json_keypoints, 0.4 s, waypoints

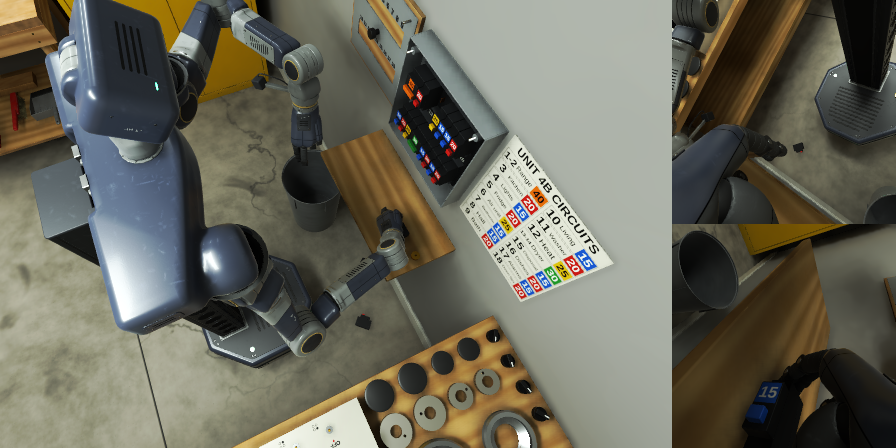R 545 -132 879, 57 -1 -82, 2 100 0, 68, tips 15 5 124, 24 88 125, 7 88 125, -10 40 58, -21 40 53. L 354 124 1144, 21 33 -92, 43 81 39, 96, tips 15 13 123, 24 -101 126, 6 -106 125, -10 -40 66, -22 -39 60. Base. Camera 141 -443 1989, 20 34 -92, 90 -44 3
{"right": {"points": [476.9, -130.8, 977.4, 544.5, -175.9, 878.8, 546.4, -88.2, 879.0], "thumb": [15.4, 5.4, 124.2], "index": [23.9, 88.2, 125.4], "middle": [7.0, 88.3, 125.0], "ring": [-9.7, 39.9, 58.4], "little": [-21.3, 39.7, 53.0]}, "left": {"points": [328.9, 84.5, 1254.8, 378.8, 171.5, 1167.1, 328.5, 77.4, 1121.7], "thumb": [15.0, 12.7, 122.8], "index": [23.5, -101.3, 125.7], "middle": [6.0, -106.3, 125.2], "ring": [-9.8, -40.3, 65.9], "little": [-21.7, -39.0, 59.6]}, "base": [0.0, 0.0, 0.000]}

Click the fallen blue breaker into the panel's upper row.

{"right": {"points": [476.5, -130.3, 984.8, 544.3, -168.2, 886.3, 545.8, -95.3, 886.3], "thumb": [22.5, 72.5, 96.6], "index": [20.8, 51.5, 118.3], "middle": [5.7, 53.4, 114.0], "ring": [-9.7, 40.8, 56.7], "little": [-21.1, 40.5, 52.1]}, "left": {"points": [328.9, 84.4, 1254.8, 378.8, 171.5, 1167.1, 328.4, 77.3, 1121.8], "thumb": [14.9, 12.8, 123.1], "index": [23.8, -105.5, 123.9], "middle": [6.0, -106.4, 125.2], "ring": [-9.9, -40.5, 66.1], "little": [-21.5, -39.0, 59.7]}, "base": [-0.1, 0.0, 0.000]}
